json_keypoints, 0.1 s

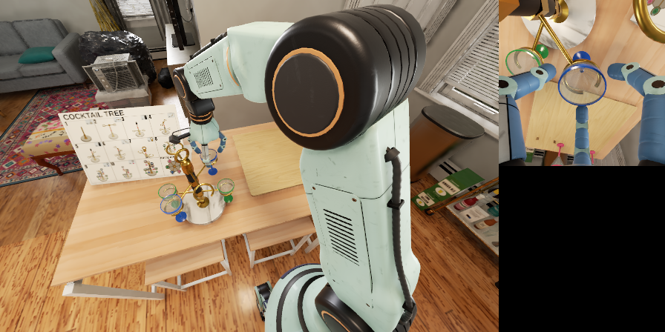R 473 212 1092, 0 5 -100, 99 -17 -1, 69, tips 0 -43 146, 37 21 147, -36 21 146. Base. Head -16 52. Camera 42 189 1550, 59 -17 -79, -27 -96 0
{"arm": {"points": [472.7, 206.2, 1212.1, 429.4, 219.3, 1092.4, 516.7, 204.2, 1092.0], "thumb": [0.0, -42.7, 146.5], "index": [37.0, 21.1, 146.5], "middle": [-35.9, 20.9, 146.3]}, "base": [0.0, 0.0, 0.000], "head": [-0.278, 0.908]}

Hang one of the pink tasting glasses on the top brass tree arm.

{"arm": {"points": [472.6, 206.2, 1217.9, 426.2, 219.9, 1098.2, 519.8, 203.7, 1097.8], "thumb": [0.0, -45.9, 146.5], "index": [38.5, 21.9, 146.5], "middle": [-39.9, 22.4, 146.3]}, "base": [0.0, -0.1, 0.000]}
